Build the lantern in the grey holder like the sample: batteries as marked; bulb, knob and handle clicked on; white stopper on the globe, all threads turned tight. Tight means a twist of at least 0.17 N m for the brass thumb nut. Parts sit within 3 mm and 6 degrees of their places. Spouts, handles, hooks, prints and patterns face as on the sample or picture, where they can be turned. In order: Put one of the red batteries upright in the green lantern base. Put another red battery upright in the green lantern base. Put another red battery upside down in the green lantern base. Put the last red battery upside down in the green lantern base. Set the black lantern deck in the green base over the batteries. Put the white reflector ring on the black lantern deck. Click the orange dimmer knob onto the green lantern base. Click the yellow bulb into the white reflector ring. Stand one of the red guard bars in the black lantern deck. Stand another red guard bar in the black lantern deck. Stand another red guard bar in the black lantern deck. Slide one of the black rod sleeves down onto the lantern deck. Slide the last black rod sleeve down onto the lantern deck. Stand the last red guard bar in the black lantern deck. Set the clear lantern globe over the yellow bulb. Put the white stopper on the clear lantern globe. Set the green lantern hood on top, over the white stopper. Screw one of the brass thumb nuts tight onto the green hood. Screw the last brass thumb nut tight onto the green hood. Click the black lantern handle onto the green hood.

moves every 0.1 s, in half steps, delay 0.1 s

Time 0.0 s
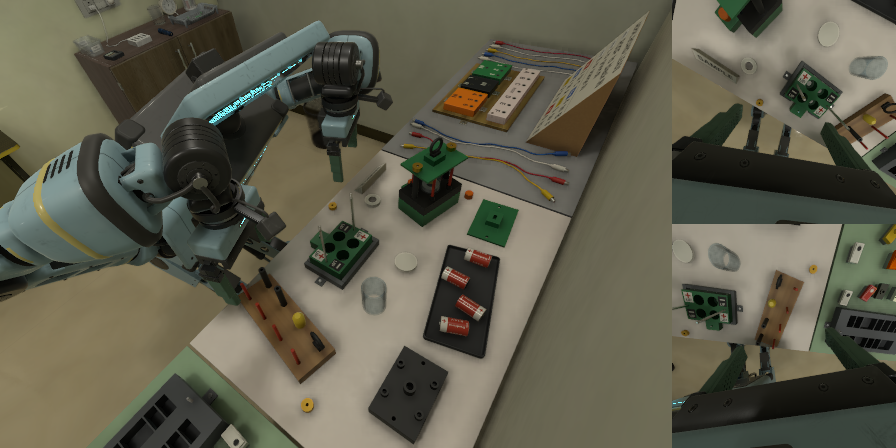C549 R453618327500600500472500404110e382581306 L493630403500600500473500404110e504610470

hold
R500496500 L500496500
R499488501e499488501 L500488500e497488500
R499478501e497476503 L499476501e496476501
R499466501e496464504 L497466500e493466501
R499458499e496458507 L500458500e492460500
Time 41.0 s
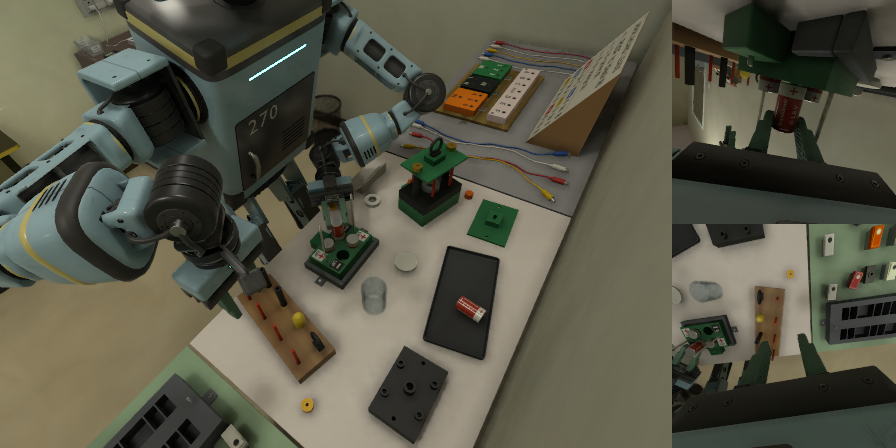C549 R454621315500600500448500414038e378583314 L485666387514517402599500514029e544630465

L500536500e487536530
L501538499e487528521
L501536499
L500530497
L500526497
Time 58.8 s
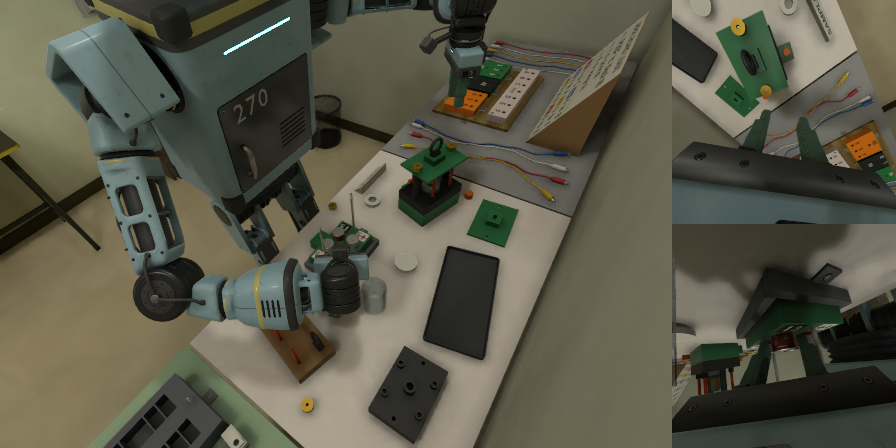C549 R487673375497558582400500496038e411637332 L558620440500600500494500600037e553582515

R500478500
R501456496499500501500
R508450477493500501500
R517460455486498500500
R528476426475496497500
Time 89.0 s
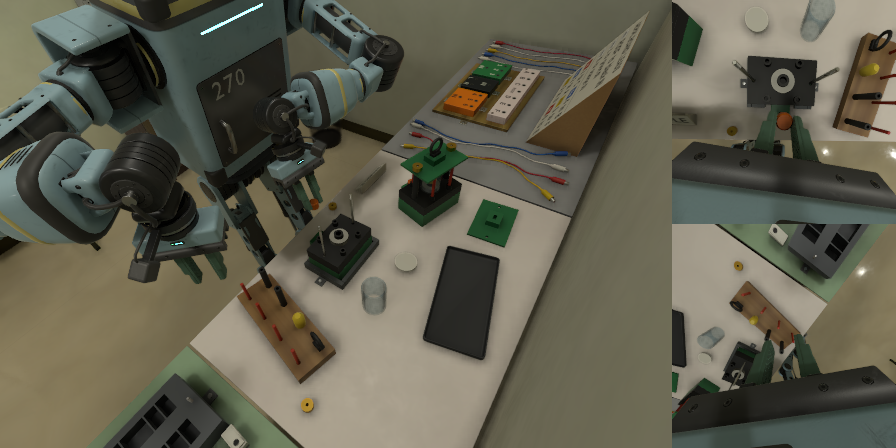C549 R437620327500600500401500485029e361576330 L472656391524594476428501431021e513607458

L500588500e487536513
L501562501
L500532500
hold
hold
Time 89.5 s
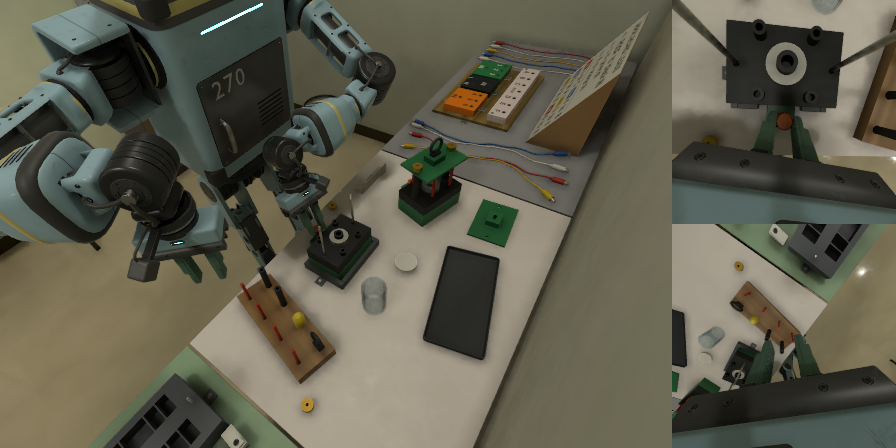C549 R437620327500600500401500485029e361576330 L472674391524594476428500430021e511613460

hold
hold
L501512501
L506524503501500499500
L503526503
L501522501
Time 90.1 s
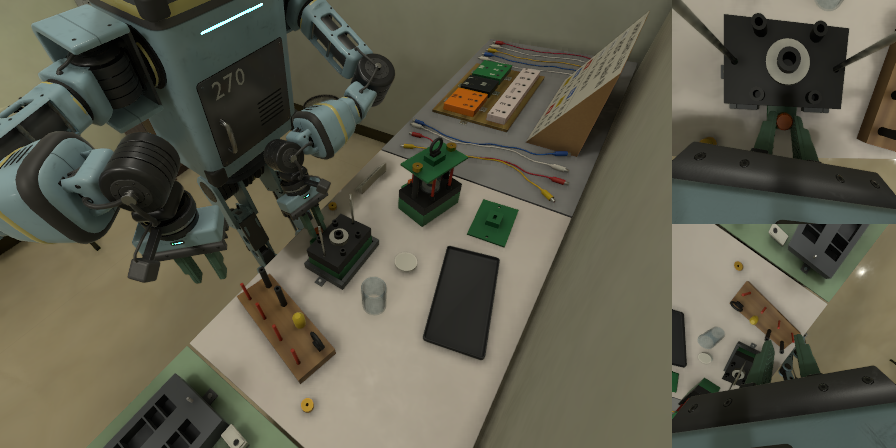C549 R437620327500600500401500485029e361576330 L472677391524594476428501430021e510614460

L500520500
L501526499
L503524497
L503522497
L503524497
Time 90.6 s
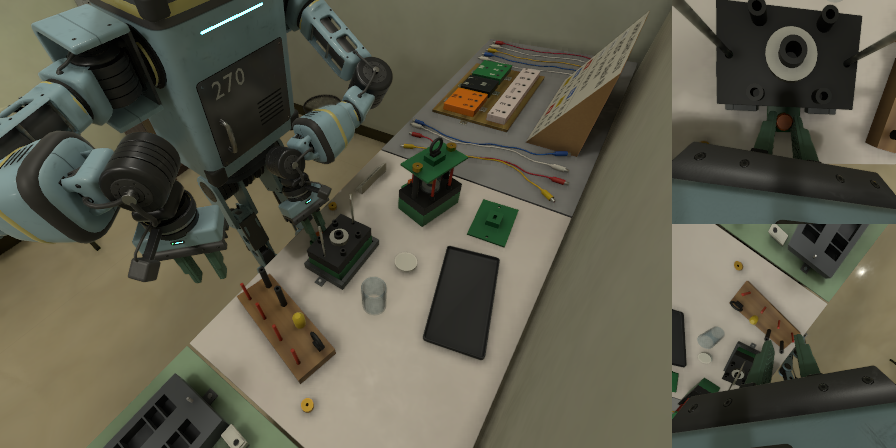C549 R437620327500600500401500485029e361576331 L472680391525594476428501430021e509616461

hold
hold
hold
L501512499
L500504500
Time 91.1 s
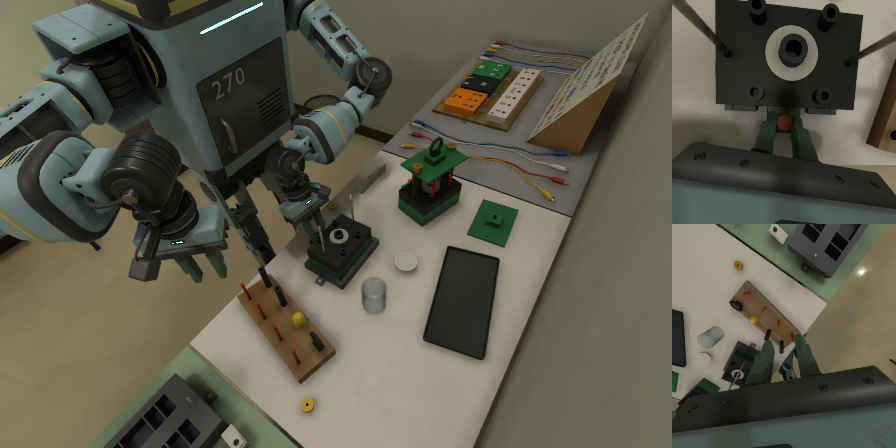C549 R437620327500600500401500485029e361576330 L472681391525594476428501430021e509616461

L500500500
L500498500
L500496500
Le503490497
L500494500
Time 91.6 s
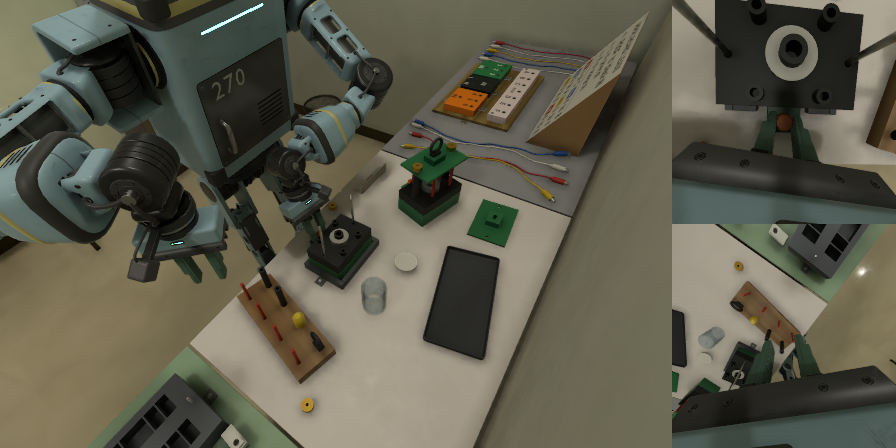C549 R437620327500600500401500485029e360576330 L472681391524594476428501430021e510616461

hold
L500498500
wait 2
L500502500
L500506500500500500510
L499504501500500500508
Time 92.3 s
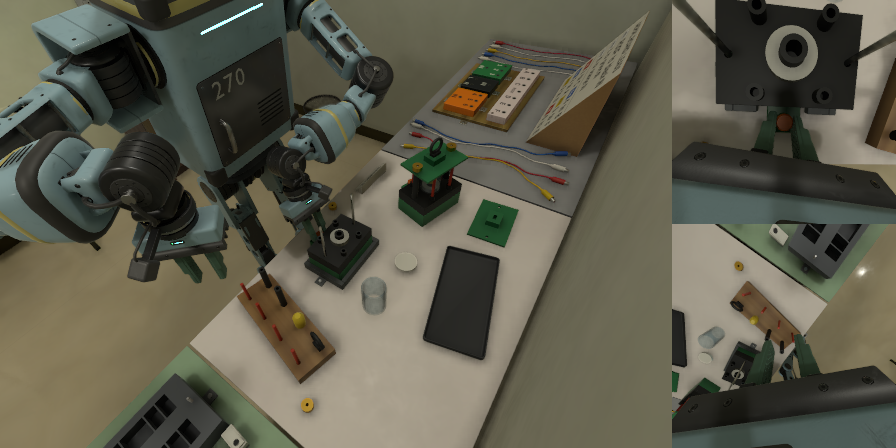C549 R437620327500600500401500485029e361576330 L472681391524594476428500430026e510615461

hold
hold
L500502500
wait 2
R518508504500498500503 L500480500
R541518510500496500505 L503456503
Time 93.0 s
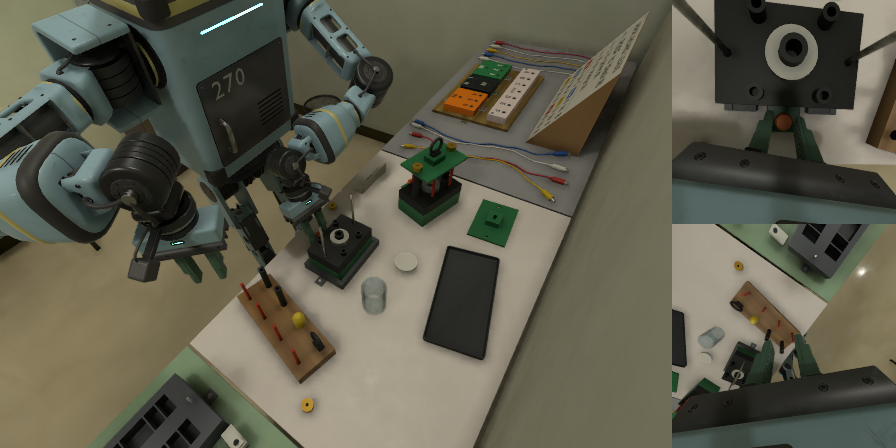C549 R439621327500600500401500484032e362577330 L472679391524594476428501430029e510615461

R561530515500494500500 L516434513501500501500
R575542518500492500503 L528424528503500503500e542462517
R576556520500490500500 L544424544504500504500e555458532
R569566518500492500500 L557432556509500506500e560462551
R555576515499494499500 L564440563509500506500e560466565
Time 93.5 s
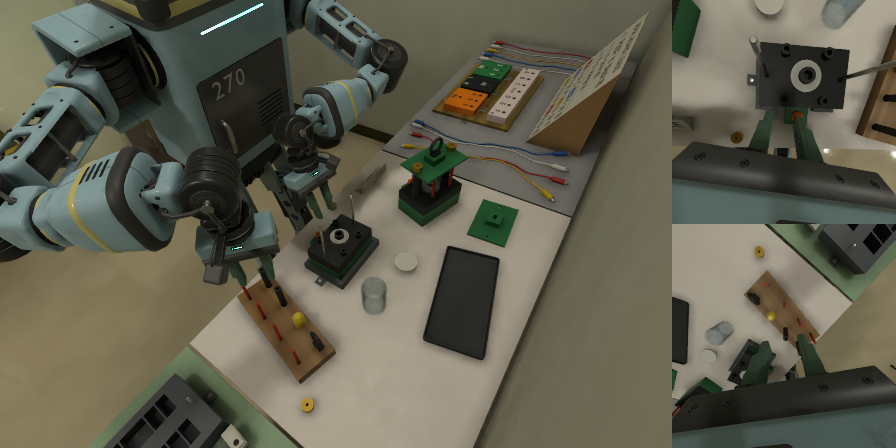C549 R457633332500600500403500477037e380583328 L481660400521595479428500430029e522606468

R542584511499496499500 L567446566507500507500e558466572
R524594507500496500500 L568452570509500508500e554466579
R511596503 L571454570509500508500e548466585
R503594500 L571454570507500507500e541464586
R499590501 L570456572509500506500
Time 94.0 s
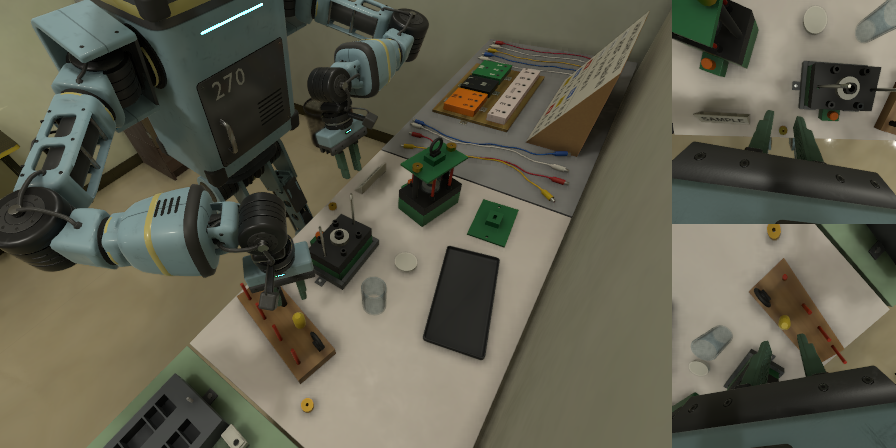C549 R463658333500600500403500475037e387592330 L499647419514598485428500431029e536596490

R499572501 L568456570510500507500
R500548500 L570454569509500508500
R500526500 L570454569509500508500
L571454570509500506500
L571454570509500506500
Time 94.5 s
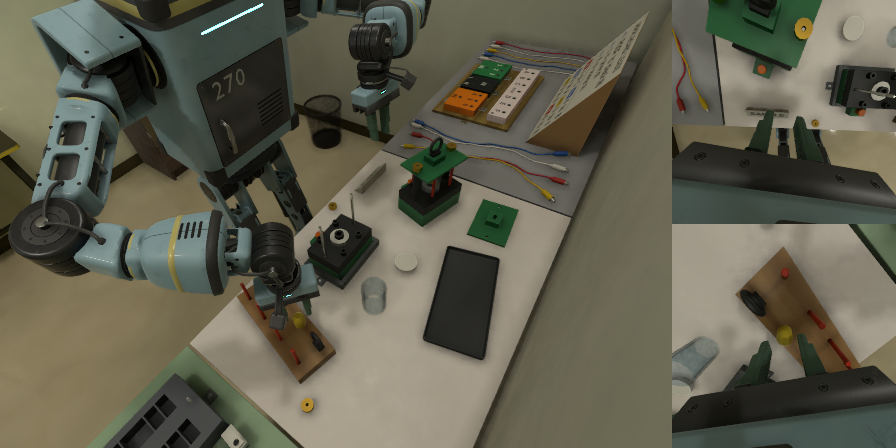C549 R463669333500600500403500475037e388597331 L518634438507599492428500431029e541588514

L568456570509500508500
L568456568509498508500e495464574
L567456566509500506500
L554464554507500504500
L535476538504500504500
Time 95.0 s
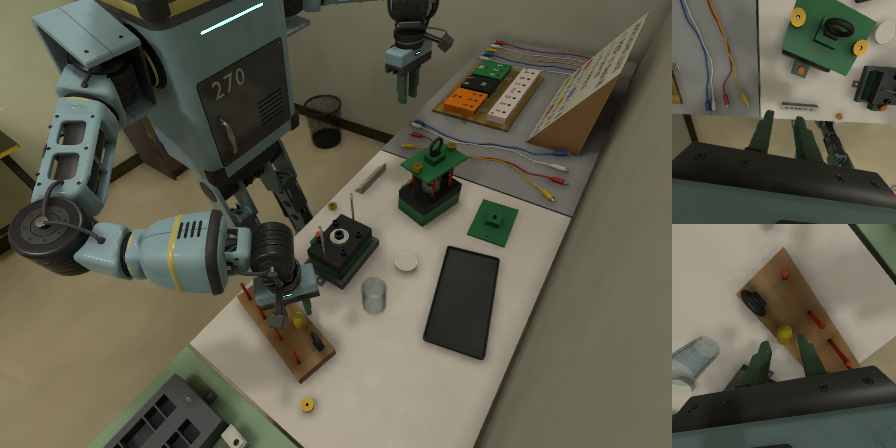C549 R463669333500600500403500475037e388597331 L535623455501600499428500431029e539580532

L520488520
hold
L500500500
hold
hold
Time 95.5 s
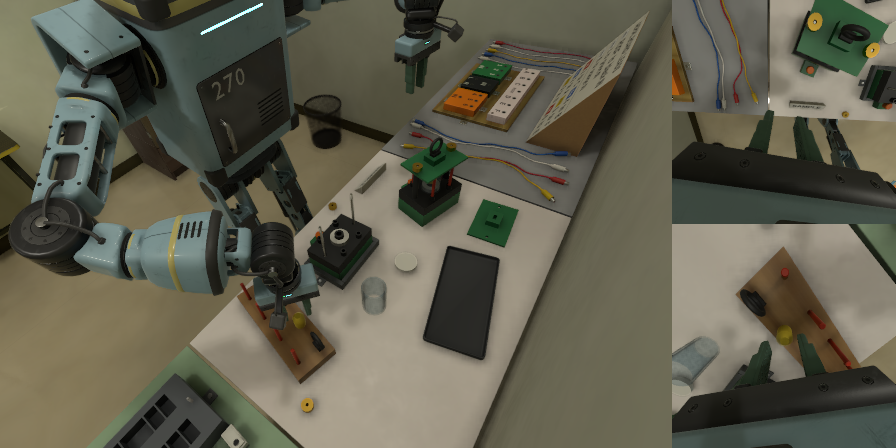C549 R463669333500600500403500475037e388597331 L538621458500600499428500431029e539579534

hold
R497520500
R497538500
R499546501
R499540501
R500524500499502499500
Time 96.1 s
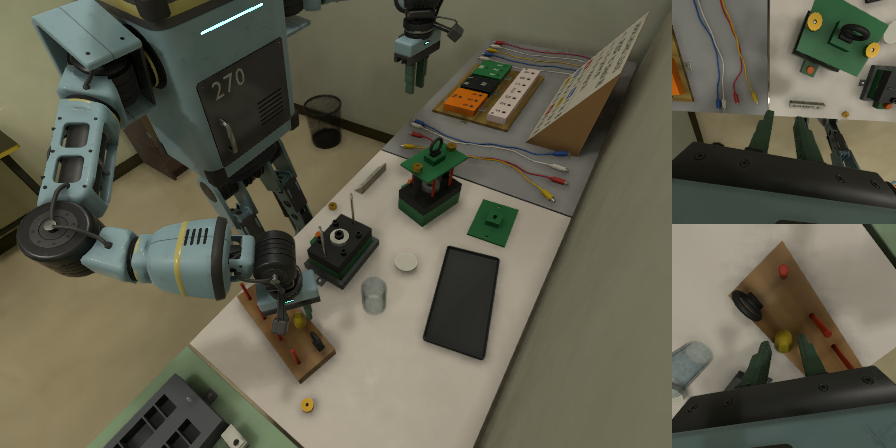C549 R463677334500600500403500475037e389601332 L538621458500600500428500431029e539579534

R500508500
hold
R500500500500500500463
hold
hold
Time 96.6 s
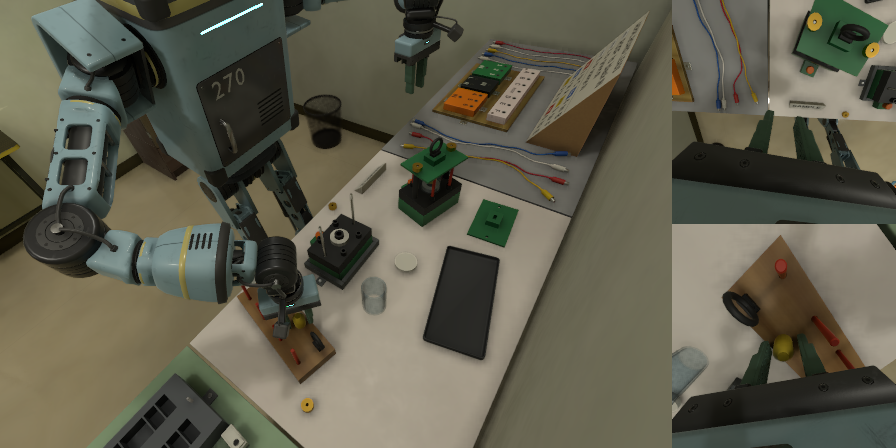C549 R463679333501600499403500476025e389602332 L538621458500600500428500431029e539579534

hold
hold
hold
R500480500
R501456501e494476492
R507434504e499468490
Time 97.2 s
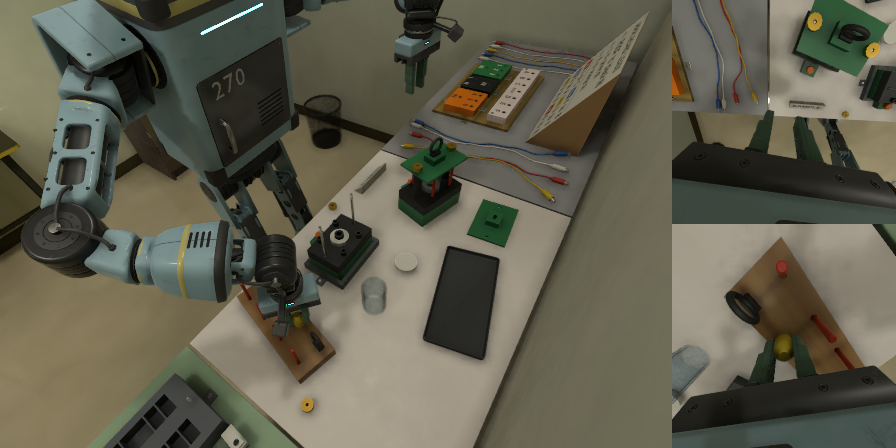C549 R463674334501600499403501476024e388599332 L538621458500600500428500431029e539579534

R516424510e506468491
R534418520
R552420530
R565428539
R571438548
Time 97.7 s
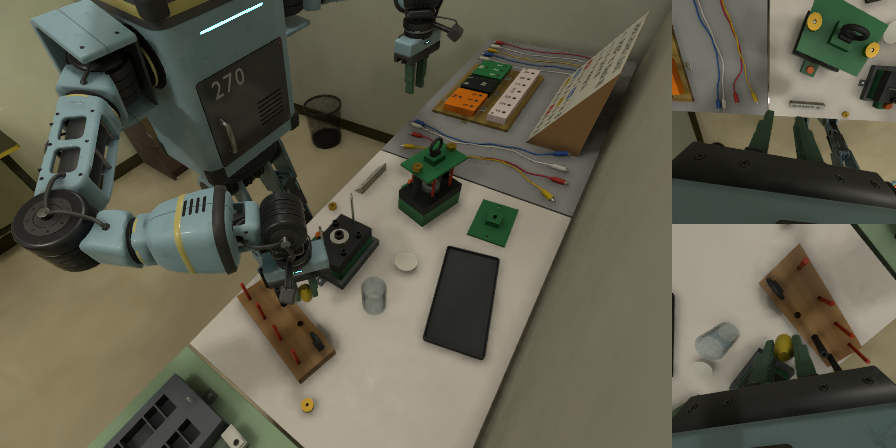C549 R473654340501600499403500476024e396593331 L538621458500600500428500431029e539579534

R568446559
R561454569501500499500e569486515
R546464585e559488517
R529478596e551498517
R510494600e541508518
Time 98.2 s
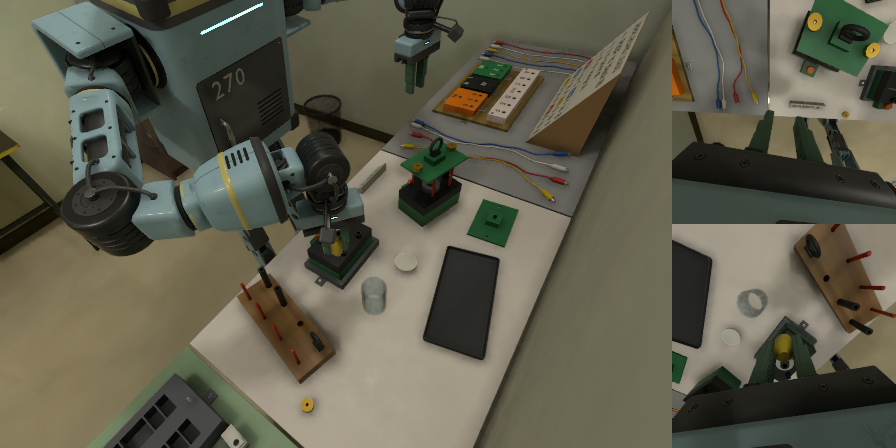C549 R487642360501600499403501476024e413590335 L538621458500600500428500431029e539579534

R496514600501498501500e533518518
R490536589e524526518
R489560571
R493562541
R497550517
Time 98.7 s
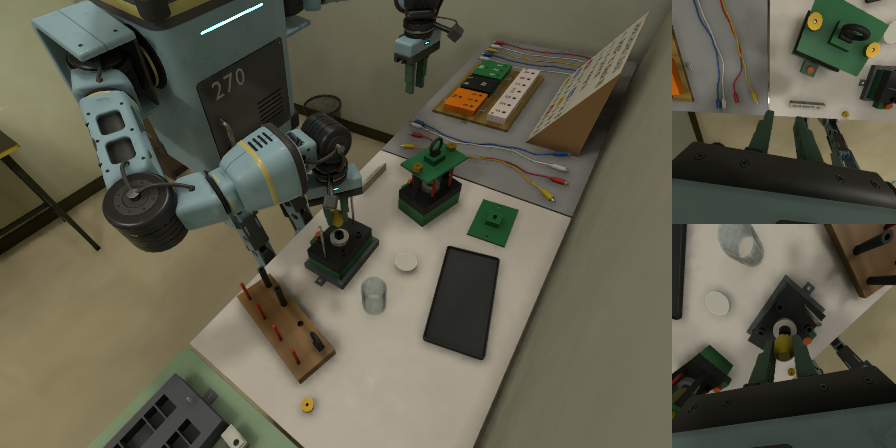C549 R485653381500600500403500475024e420598340 L538621458500600500428500431029e539579534

R499528504
hold
hold
hold
R500510497499500501500
R500520497497500500500
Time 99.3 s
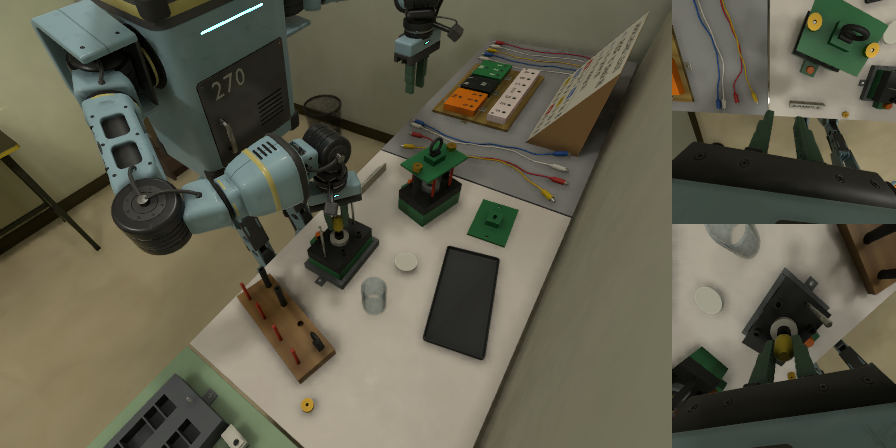C549 R485657381500600500403500475024e419600341 L538621458500600500428500431029e539579534

R499522499
R500518500
R500518500
R500520500
R500520500
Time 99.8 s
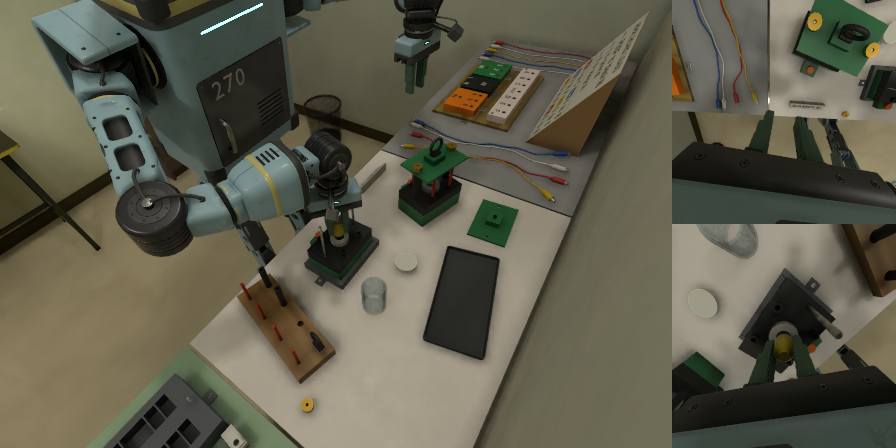C549 R485662381500600499403500475024e419602341 L538621458500600500428500431029e539579534

R500526500
R499528499
hold
hold
hold
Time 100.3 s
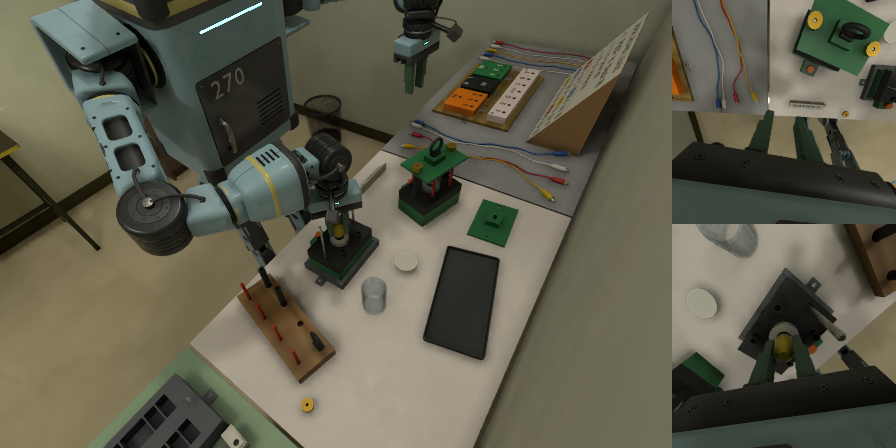C549 R485662381501600499403500475024e419602341 L537621458500600500428500431029e539579534

R499514499
R499504499
R500500500
R500498500
R500496500
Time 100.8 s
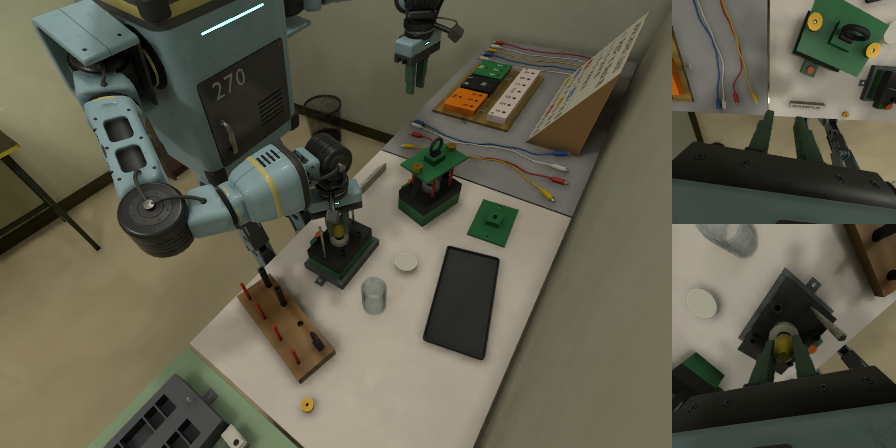C549 R485662381500600499403500475024e419602341 L538621458500600500428500431029e539579534

R500494500
hold
hold
hold
R500504500
R500508500499500501510
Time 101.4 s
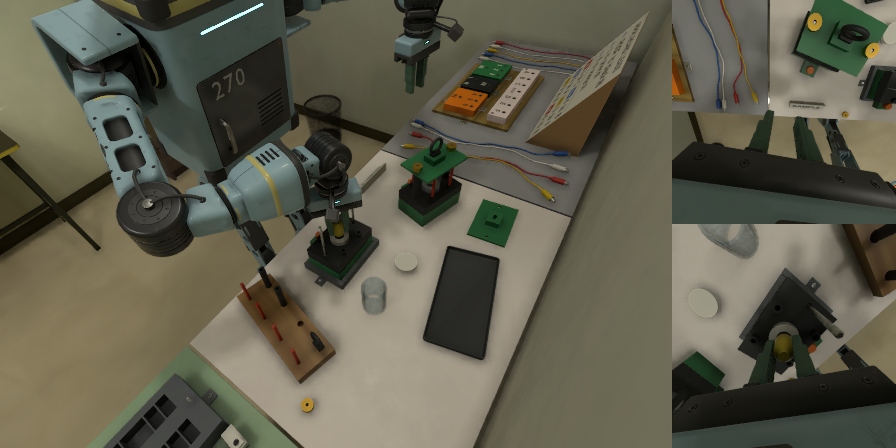C549 R485661381500600499403500475024e419602341 L538621458500600499428500431029e539579534

R497508500499500501508
hold
R500500500
Re501494499
hold
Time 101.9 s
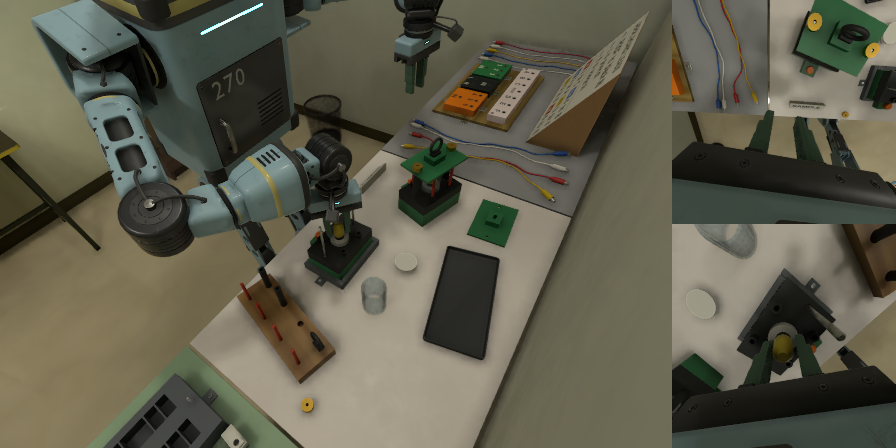C549 R485662381500600498403499475032e419602341 L538621458500600499428500431029e539579534

hold
hold
hold
R500480500
R500458500
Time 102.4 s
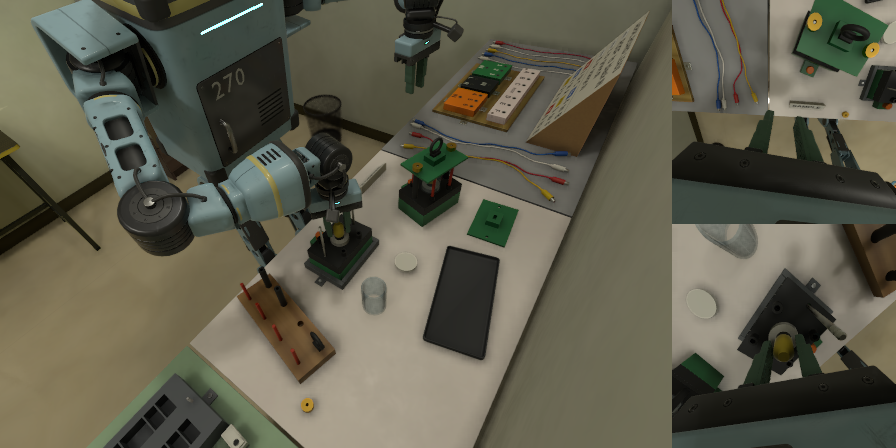C549 R485661381500600498403499475032e420601341 L538621458500600500428500431029e539579534

R501440496
R503434489
R506430463
R510434433503500500497e482456479
R511454409
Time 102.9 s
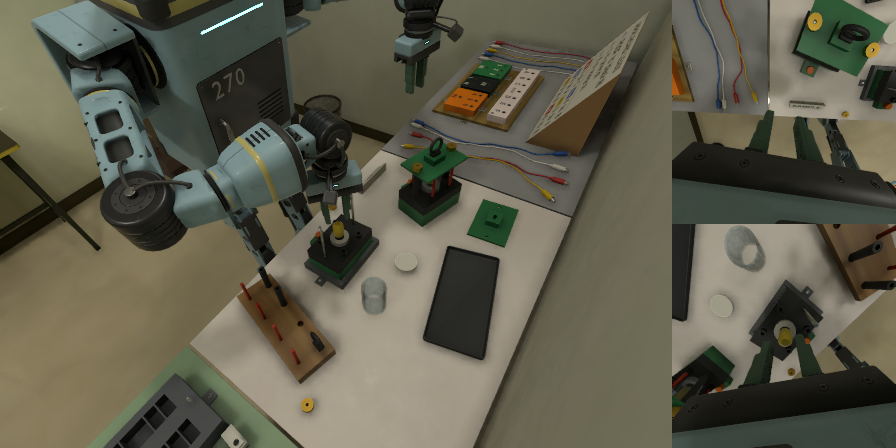C549 R486643373500600499403500475029e418592337 L538621458500600499428500431029e539579534

R511474395
R502490393
R494498393499500499497
R480510395
R467520400
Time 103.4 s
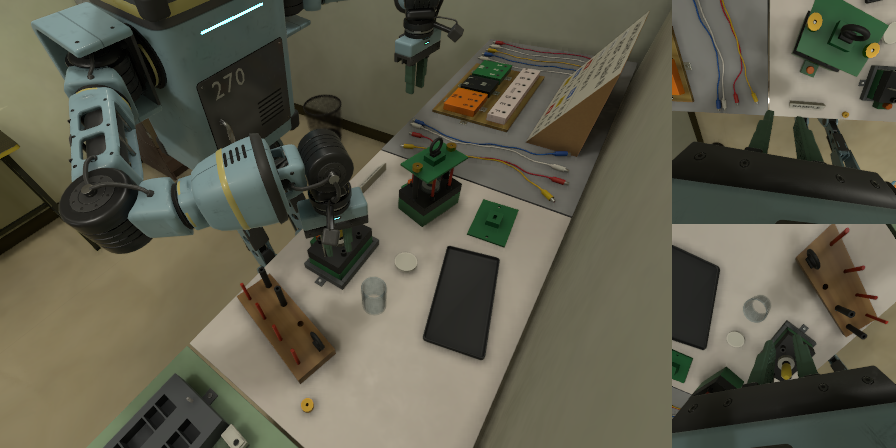C549 R486640345500600499403500475026e409588333 L538621458500600499428500431029e539579534

R456528405e450498485
R449534410500500500497
R442538417
R438544424
R438550430
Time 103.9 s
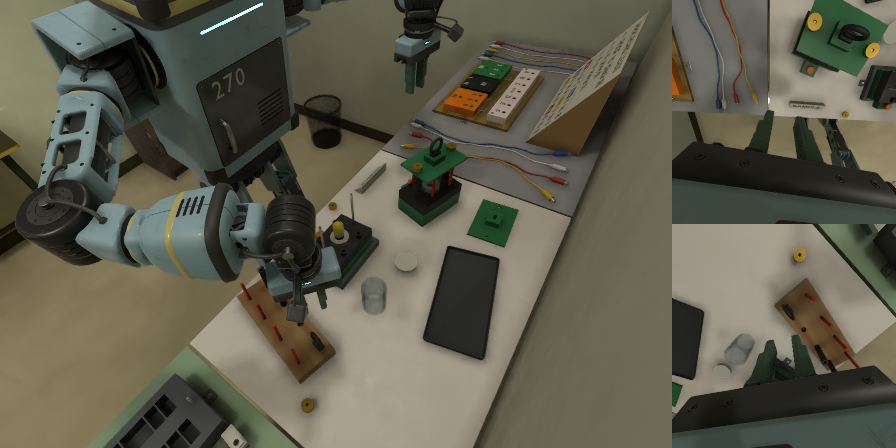C549 R472650322501600500403501475023e395590330 L538621458500600499428500431029e539579534

R440556438
R460554461
R482546482
R496528496
R500510500
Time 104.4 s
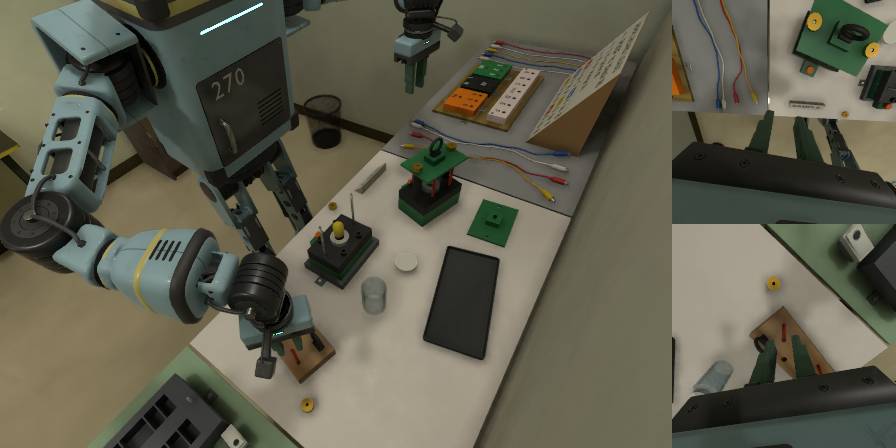C549 R464662312501600500403501475023e389594330 L538621458500600500428500431029e539579534

hold
R500500500
R500502500
R500514503
R500528503e507504501
R500534503
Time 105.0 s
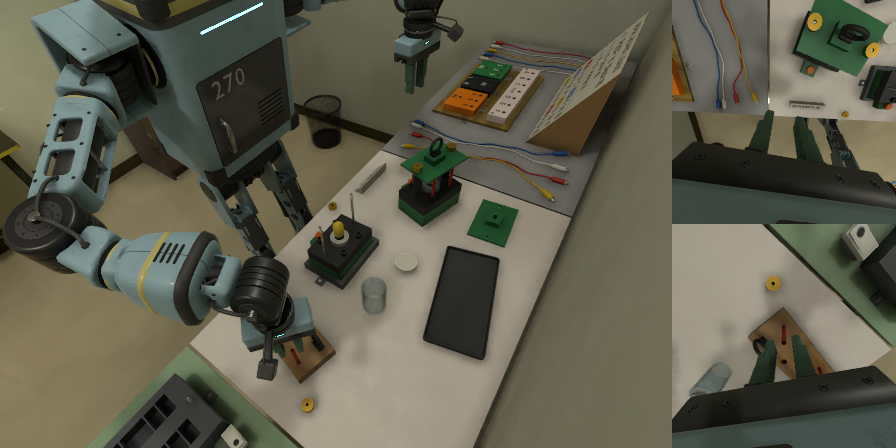C549 R464665313501600500403501475023e389595330 L538621458500600500428500431029e539579534

R500530500
R499520501
hold
hold
R501500499501500501494
hold
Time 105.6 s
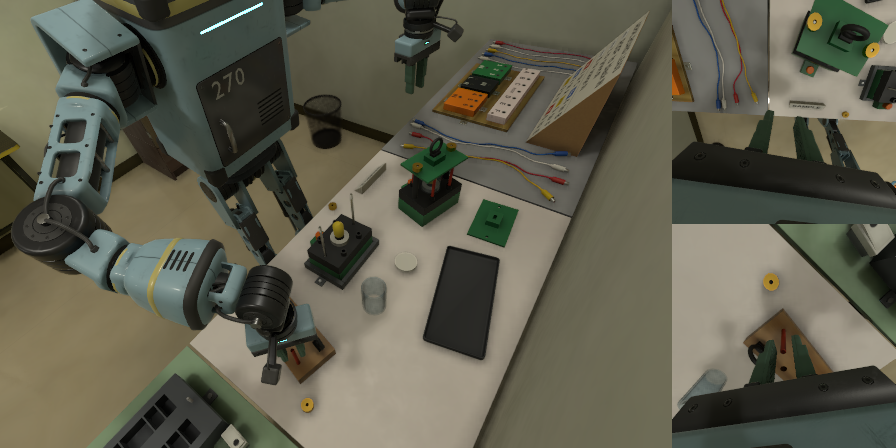C549 R464669313501600500403501475023e390596331 L538621458500600500428500431029e539579534

R500500500500500500494
R500500500500500500494
hold
R501500501500500500496
R500500500500500500497
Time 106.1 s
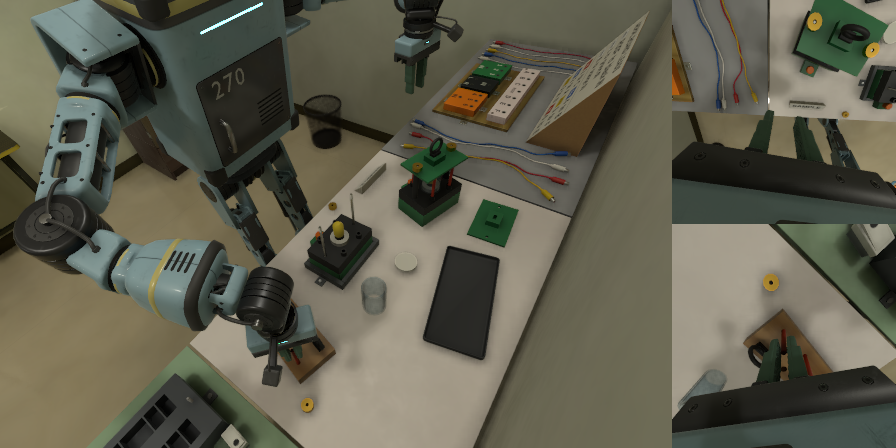C549 R464669313500600500403500475007e391596331 L538621458500600500428500431029e539579534

R500500500500500500497
hold
hold
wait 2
R500478500
R500456503
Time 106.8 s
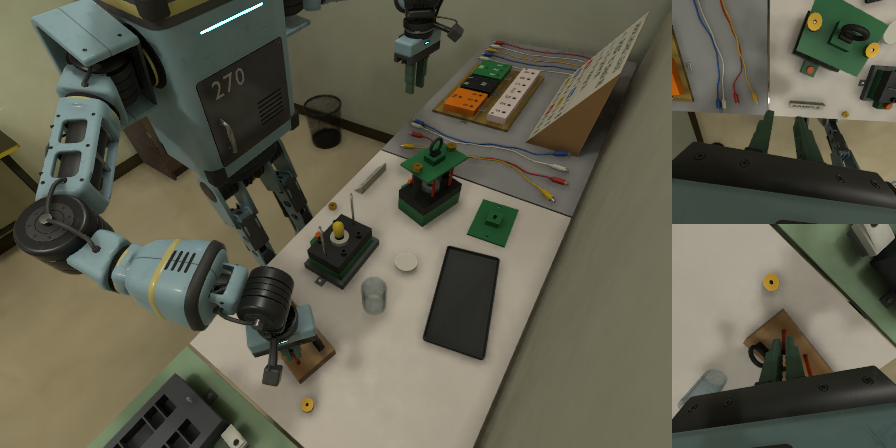C549 R464669313500600500403500475006e390596331 L538621458500600500428500431029e539579534

R501438510
R504432524
R510430549
R514440576
R516452592500500500500e504484496
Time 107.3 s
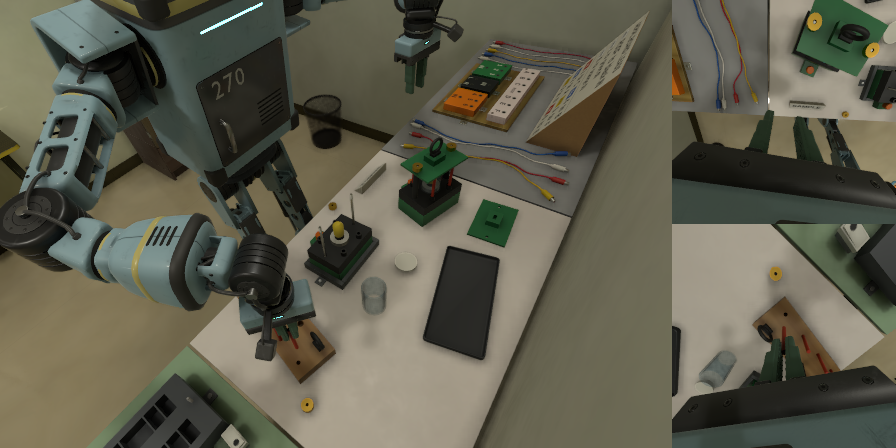C549 R465652321500600500403500475006e388590329 L538621458500600500428500431029e539579534

R516462598e513488499
R516470600e520494500
R517472602
R517476605
R519476603
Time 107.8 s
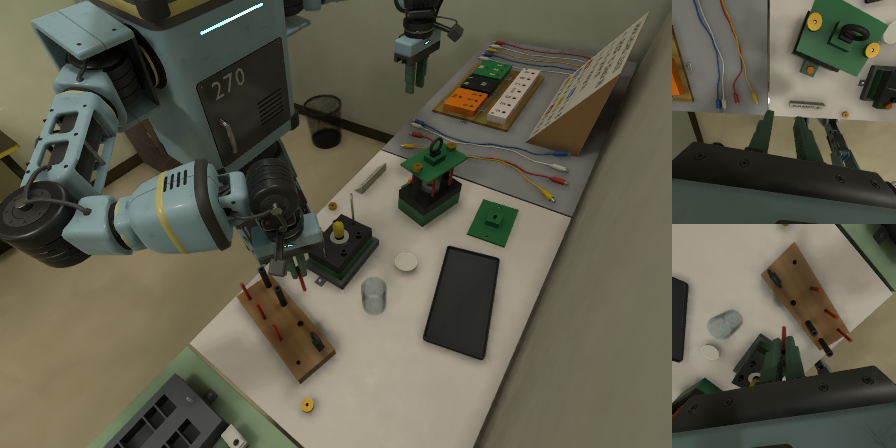C549 R469643347500600499403500475006e394589330 L538621458500600500428500431029e539579534

R517480605
R517488605
R517506599e557510517
R514526588
R509538557
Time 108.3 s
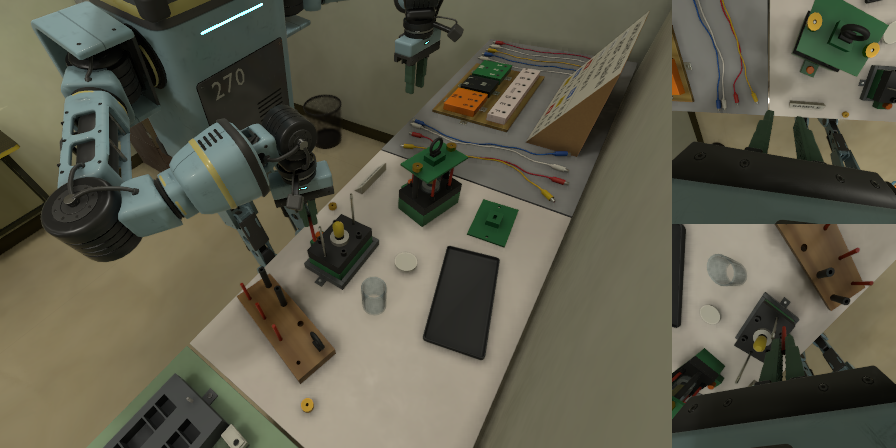C549 R473641374500600499403500475006e409592334 L538621458500600500428500431029e539579534

R503544525
R500528506
hold
hold
R500500500
